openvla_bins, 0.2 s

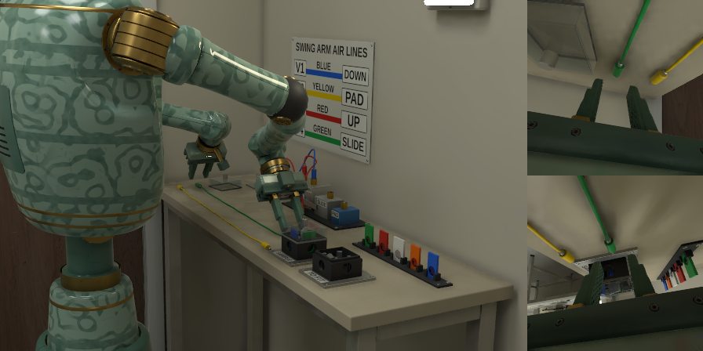R 65 109 1668, 27 87 -41, 90 -8 42, 34. L -191 -6 2192, -27 63 73, -90 10 -42, 34. Base. Camera 507, 1 -98 -21

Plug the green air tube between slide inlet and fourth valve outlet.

128 136 128 128 128 128 71 128 135 130 128 129 130 52 128 128 128
